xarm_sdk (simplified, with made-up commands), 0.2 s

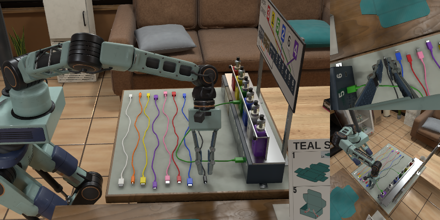R 614 -258 828, -1 -43 -91, -100 1 0, 17. Base. Camera 507 -1218 1623, -1 85 -52, 100 -1 -3
arm.set_servo_cartesian([613.8, -258.1, 828.0, 179.8, -25.2, -90.4])
arm.set_gripper_position(104)
base.move(0.0, 0.0, 0.0)

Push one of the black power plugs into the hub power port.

arm.set_servo_cartesian([614.3, -255.8, 816.3, 179.8, -25.1, -90.4])
